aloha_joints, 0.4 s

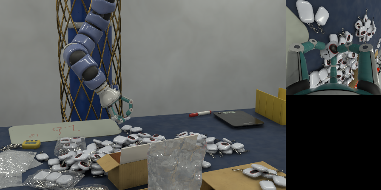R joints 67 -3 15 29 68 -33 -26, 379 -438 845, 49 33 -80, 85 -39 36, 35, tips 0 -31 133, 16 10 129, -23 14 132. Torso joints 787. Camera 1153 -1696 1323, -47 85 -25, 87 49 1
[1.161, -0.052, 0.270, 0.508, 1.196, -0.577, -0.461, 0.25, 0.000, -0.031, 0.133, 0.016, 0.010, 0.129, -0.023, 0.014, 0.132, 0.787]

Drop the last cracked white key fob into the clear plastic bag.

[1.167, -0.051, 0.268, 0.509, 1.201, -0.582, -0.457, 0.14, 0.000, -0.025, 0.131, 0.016, 0.010, 0.129, -0.019, 0.007, 0.130, 0.787]
